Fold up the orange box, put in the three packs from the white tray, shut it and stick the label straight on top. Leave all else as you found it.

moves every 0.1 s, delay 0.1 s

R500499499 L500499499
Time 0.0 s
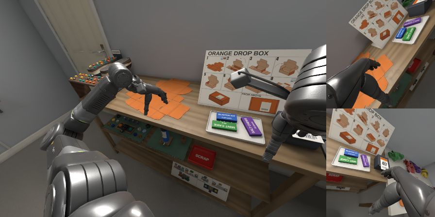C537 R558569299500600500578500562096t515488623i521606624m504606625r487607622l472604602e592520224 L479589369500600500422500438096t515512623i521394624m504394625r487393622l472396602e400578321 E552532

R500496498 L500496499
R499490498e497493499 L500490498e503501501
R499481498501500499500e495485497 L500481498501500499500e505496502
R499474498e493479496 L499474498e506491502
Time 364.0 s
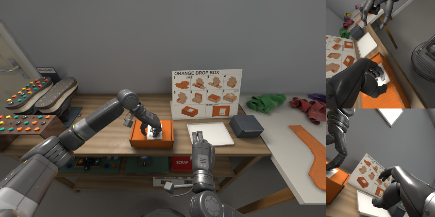C542 R532617323513561578509421561059t515510624i523585625m507584625r490540566l479539559e594627238 L482631344485599498401484498030t515476624i521432626m504432625r488430622l473428609e410595298 E500542

L499505501i500498500
Lm500497501
Li500497500
Lm500496501
Li500496501
Lm499496502
Lm499495502
Li500496501
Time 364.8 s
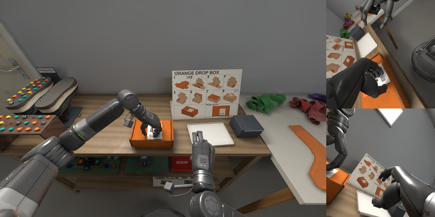C542 R532617323513561578509421561059t515510624i523585625m507584625r490540566l479539559e594627238 L483631344485599498401485498029t515476624i521432625m504432624r488430622l473428609e410595298 E500542

R500500502
Li500495501m500495502
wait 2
L499499501t500504501i501491501m500490503r500496500l500497500
L498492501t500509500i501483500m500483502r500491500l500492500
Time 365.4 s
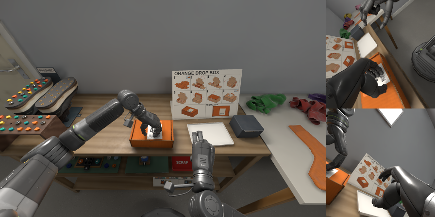C542 R532617323513561578509421561059t515510624i523585625m507584625r490540566l479539559e594627238 L483631344485599498401485498029t515476624i521432625m504432624r488430622l473428609e410595298 E500542

L494481500500499500500t500514500i501477499m500476501r500487500l500486500
L487473499500498499500i500490500m500483499r500490500
L472472498501495498500i499500500m500498499
L459479497501492496500i499505500m500506499r500498500
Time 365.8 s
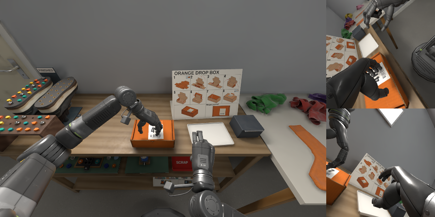C542 R532617323513561578509421561059t515510624i523585625m507584625r490540566l479539559e593627238 L480625344485599497401485497064t515488624i522410625m504409626r488417622l473414609e407593298 E500542

L451484496501490495500
L449486496501490495500m500503500
L450487496502490495500
L451487496502490496500e463488468
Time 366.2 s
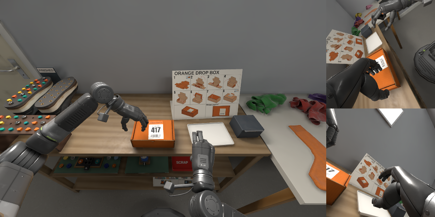C542 R532617323513561578509421561059t515510624i523585625m507584625r490540566l479539559e594627238 L463618342491600498402491485061t515491624i521415625m504415625r488416622l473413609e394591289 E500542

L454488496501491496500
L458488496501492496500
L466491497501494497500
L473493498501495498500
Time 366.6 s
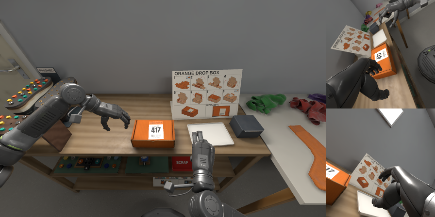C542 R532617323513561578509421561059t515510624i523585625m507584625r490540566l479539559e594627238 L445613341498600499404498472061t515491624i521415625m504415625r488416622l473413609e381587277 E500542

L485496499500497499500
hold
hold
hold
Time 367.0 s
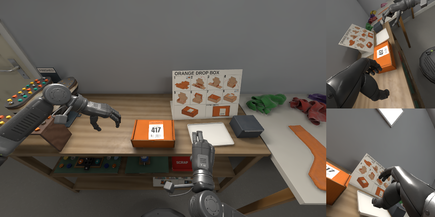C542 R532617323513561578509421561059t515510624i523585625m507584625r490540566l479539559e594627238 L437612340500600500405500468061t515491624i521415625m504415625r488416622l473413609e377584272 E500542

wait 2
L501499501
hold
L502500501
hold
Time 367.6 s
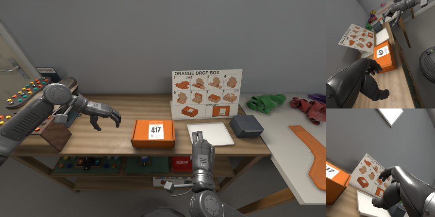C542 R532617323513561578509421561059t515510624i523585625m507584625r490540566l479539559e594627238 L437612340500600500405500468061t515491624i521415625m504415625r488416622l473413609e377584272 E500542

hold
hold
hold
hold
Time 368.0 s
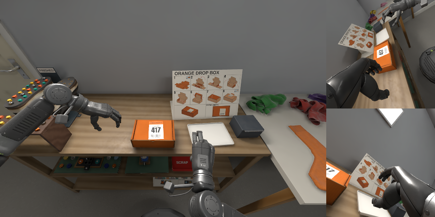C542 R532617323513561578509421561059t515510624i523585625m507584625r490540566l479539559e594627238 L438612341500600500405500468061t515491624i521415625m504415625r488416622l473413609e377585272 E500542

hold
hold
hold
hold
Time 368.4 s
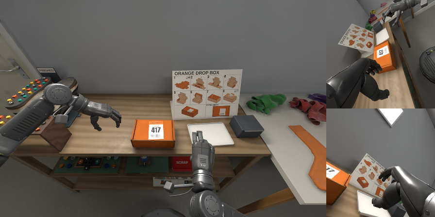C542 R532617323513561578509421561059t515510624i523585625m507584625r490540566l479539559e594627238 L438612341500600500405500468061t515491624i521415625m504415625r488416622l473413609e377585272 E500542

done
